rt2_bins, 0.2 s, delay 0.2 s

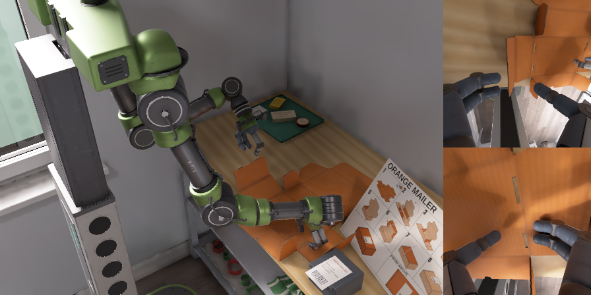R 495 -277 6, 1 11 -99, 0 -99 -11, 47, tips 0 -33 129, 12 31 130, -12 31 130. L 487 41 168, 0 -20 -98, 1 -98 20, 48, tips 0 33 130, 12 -32 131, -12 -32 131. Base. Camera -287 -1188 1296, 37 70 -60, 86 -51 -6

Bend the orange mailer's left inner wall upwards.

0 127 134 128 128 128 128 145 128 128 128 128 128 128 128 128 128 128 128 128 128 128 128 158 128 128 128 128 128 128 128 128 128 128 128 128
